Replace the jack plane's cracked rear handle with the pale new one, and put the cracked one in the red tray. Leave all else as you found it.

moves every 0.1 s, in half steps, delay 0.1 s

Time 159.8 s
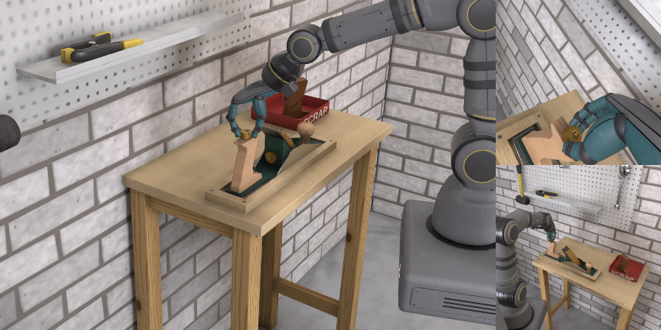C527 R504636558500600500406500534018t511525604i520556605m505556605e600566528

hold
hold
R500500500500516500500t505514496i499494498m499491497
R500498500500528500500t505516495i499493498m499490496
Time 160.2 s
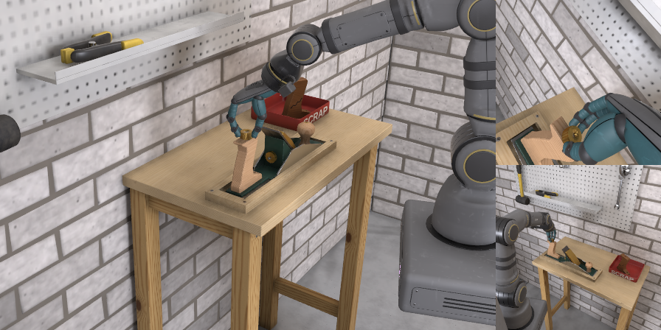C527 R504636558500600500406500535018t511525604i520556605m505556605e600566528

R500498500500528500500t506517495i499492498
hold
Rm500490496
hold
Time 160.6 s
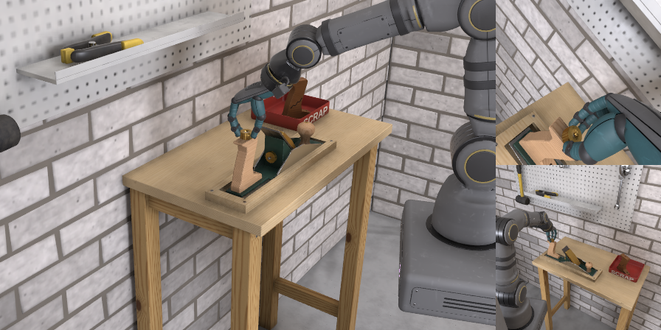C527 R504636558500600500412500547017t511525604i520555605m505556605e600566528

hold
R499500502500516500500
R499500502500530500500
R499498502500528500500
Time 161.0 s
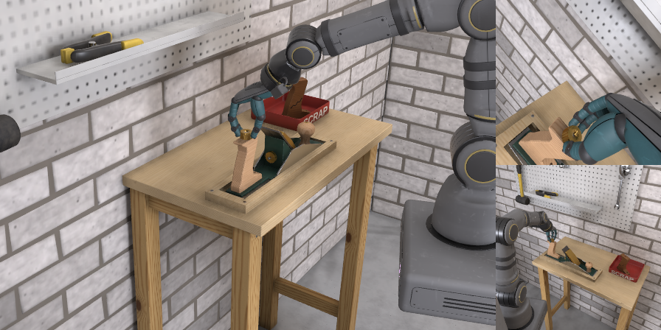C527 R504636558500600500415500553017t511525604i520555605m505556605e600566528

R499498502500518500500
hold
Rt508517494
hold
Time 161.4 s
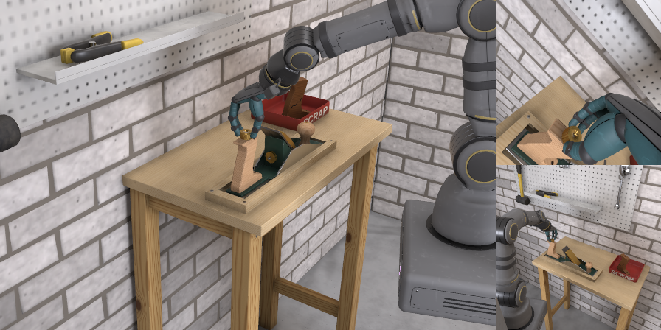C527 R504636558500600500420500559017t511525604i520555605m505556605e599566528

hold
R502500501500516500500
R500498500500530500500
R500498500500528500500
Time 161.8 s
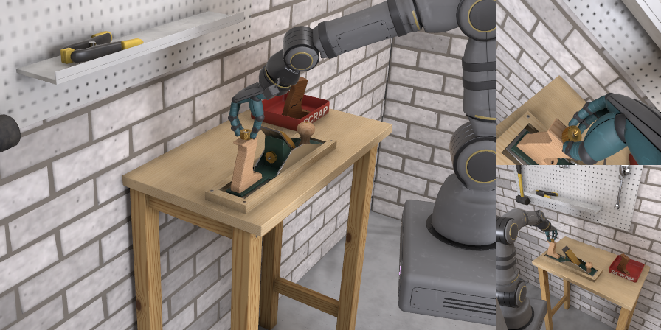C527 R504636558500600500424500565017t511525604i520555605m505556605e599566528

R499498502500518500500
hold
hold
hold
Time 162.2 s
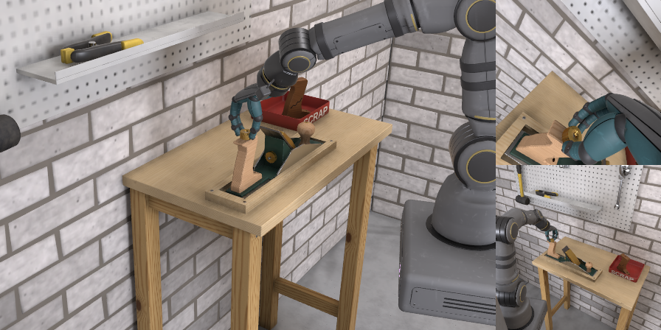C527 R503636558500600500429500570017t515525604i520554605m505556605e598566527

hold
R502500501500516500500
R502498501500528500500
R500498503500528500500
R502498504500518500500
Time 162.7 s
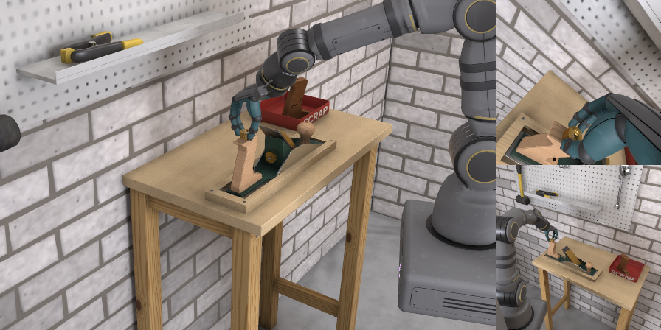C527 R503636557500600500435500576017t515526604i520554605m506556605e596566527

hold
hold
Rt503516495m499488496
hold
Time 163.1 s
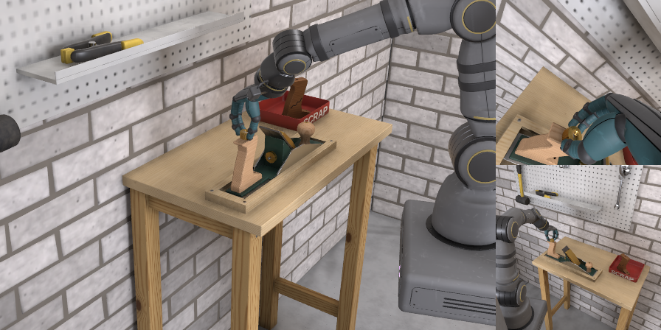C527 R503636558500600500439500579018t515525604i520555605m505556605e596566527

Rt501508498i499497499m500494498
Rt500501500i500500501m501500500
Rt500499500i500501500m500502500
Rt500499500i500501500m500502500
R500500500t500499499i500502499m500502499
Rt500498500i500503500m500503500
R500500500t499490500i500509500m500508500
Rt499486500i500513500m500513500
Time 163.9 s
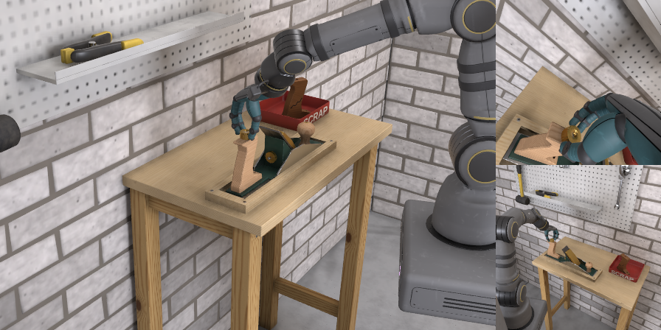C527 R504636558500600500439500580027t514520604i521560605m505561605e596566527

Rt499488500m500510500
Rt499493500m500505500
hold
Ri499501500
